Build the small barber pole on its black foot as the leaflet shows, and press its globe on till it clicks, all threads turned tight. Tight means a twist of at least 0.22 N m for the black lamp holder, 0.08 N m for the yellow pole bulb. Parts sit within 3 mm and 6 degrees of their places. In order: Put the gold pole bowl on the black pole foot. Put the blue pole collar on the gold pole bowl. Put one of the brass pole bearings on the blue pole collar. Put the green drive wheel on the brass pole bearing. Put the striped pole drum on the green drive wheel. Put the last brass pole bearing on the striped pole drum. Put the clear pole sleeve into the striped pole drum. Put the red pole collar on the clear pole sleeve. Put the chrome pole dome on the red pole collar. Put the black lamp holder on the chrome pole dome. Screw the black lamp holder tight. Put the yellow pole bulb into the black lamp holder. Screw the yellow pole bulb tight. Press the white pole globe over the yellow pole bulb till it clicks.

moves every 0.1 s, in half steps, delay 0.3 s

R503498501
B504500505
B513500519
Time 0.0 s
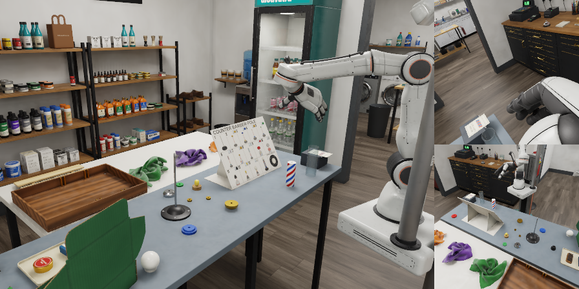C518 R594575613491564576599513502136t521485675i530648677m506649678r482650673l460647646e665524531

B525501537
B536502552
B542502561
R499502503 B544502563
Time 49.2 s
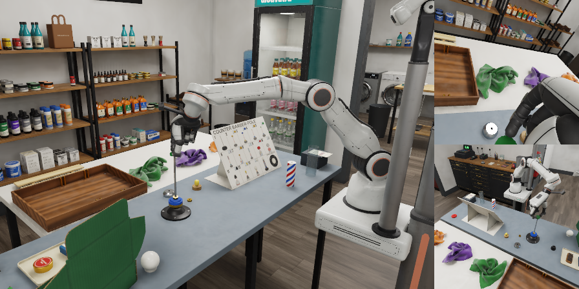C518 R462613561478597496480500598016t524540655i525590657m509564589r485561580l468559572e591548542

R507552502496500518500t502512496
R507554502497500516500
R504564501497500510500
R504578501
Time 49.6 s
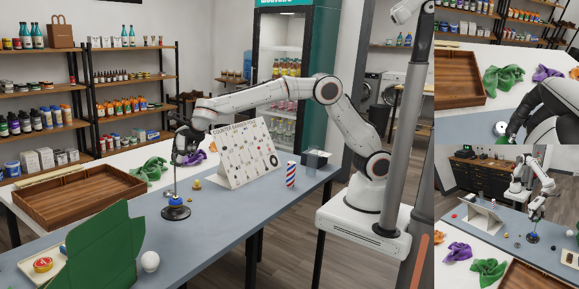C518 R462624561464593493480499598016t524540655i525590657m509564589r485561580l468559572e596542543

R504590501
R504590501501502502500
R504580501
R503564501t501509497i501492496
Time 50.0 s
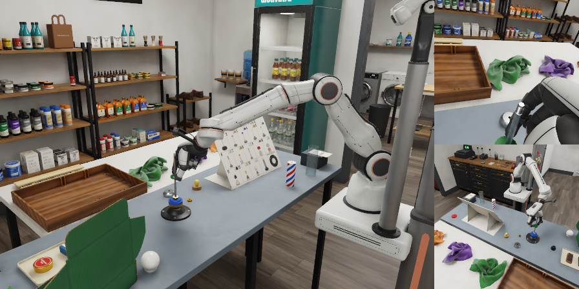C518 R462640561461592492480500598016t525540655i525590657m509564589r485561580l468559572e594545543

R503544501t500503499i500497499
R504528501t500499500i500501500
R504510499t500499500i500502500
Rt500498500i500503501
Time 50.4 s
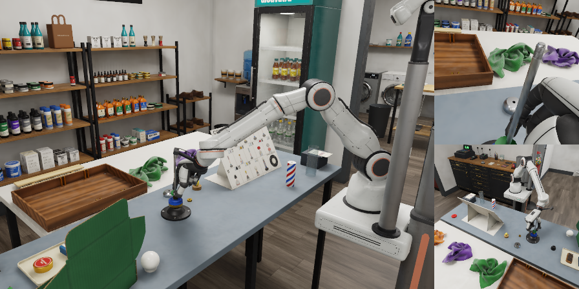C518 R462655561460591493481500598016t525540655i525590657m509564589r485561580l468559572e589549543

Rt500497500i500503500
Rt499494500i499507500m500499502r500499502l500499502
Rt499493500i499508500m500499508r501496505
Rt499496500i499506500m500499508r500498509l501498507
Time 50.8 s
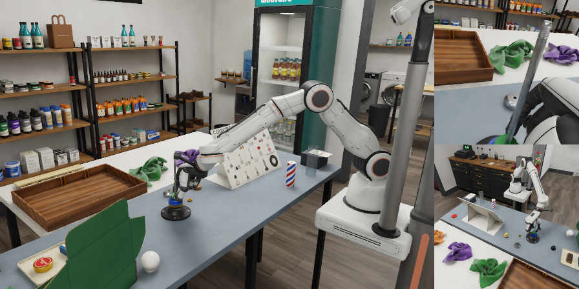C518 R462657561460591493481500598020t525538655i525593657m509564589r485561580l468559572e588550542

Rt499499499m500500509r500500506l501499505
R503494501m500499507r500500504l502497505
R508480504t499499500i499501500m500499507r500500503l502498504
R517462507500504500500r500500503l501499504
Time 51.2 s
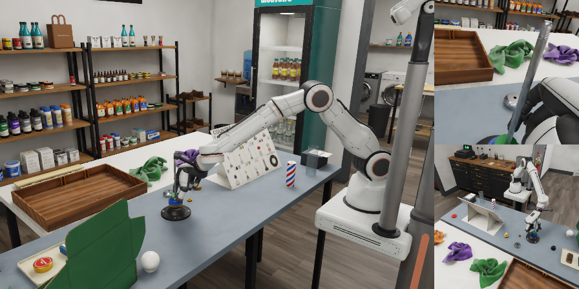C518 R462657561460591493481500598029t524532655i524601657m509563598r486558588l469557578e588550542

R542448517499512498500r500500503
R565446528501518497500r500500503l500500502
R584452538501524496500r500499502l500501502
R596464542501530496500
